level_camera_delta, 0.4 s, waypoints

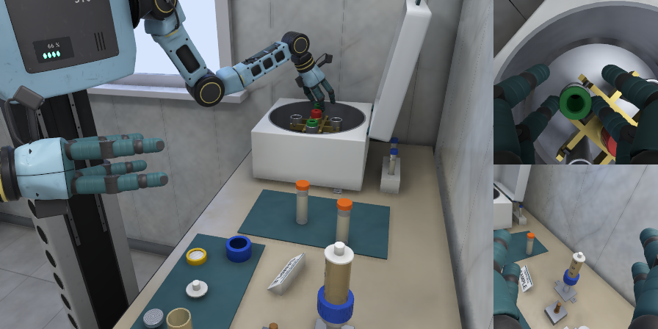R -136 202 428, 91 10 41, 42 -29 -86, 112, tips 19 -66 131, 19 66 131, -19 66 131, -19 -66 131. L 231 409 1243, 44 88 17, 37 0 -93, 46, tips 19 31 131, 19 -31 131, -19 -23 135, -19 22 135. Base. Camera 602, -2 45 89, 100 5 0

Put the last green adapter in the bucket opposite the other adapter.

R500500500500500500500 L500513500500500500499t500500500i500500500m500512497r500488497 B500500500
